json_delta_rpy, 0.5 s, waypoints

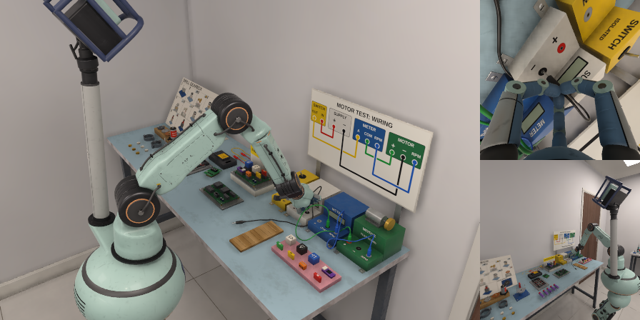R 635 -43 81, 66 25 -71, 68 20 70, 2, tips 0 -8 129, 9 3 132, -9 3 132. Base. Camera -311 -998 998, 48 73 -48, 83 -56 -2

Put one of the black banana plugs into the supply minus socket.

{"arm": {"position": {"x": 0.1, "y": 0.0, "z": -7.3}, "grip": 0.00, "thumb": {"thumb_x": 0.0, "thumb_y": 1.1, "thumb_z": -0.2}, "index": {"index_x": -8.7, "index_y": -3.4, "index_z": -6.2}, "middle": {"middle_x": 8.6, "middle_y": -2.3, "middle_z": -6.3}}, "base": {"forward": 0.0, "left": 0.2, "turn_left": 0.0}}
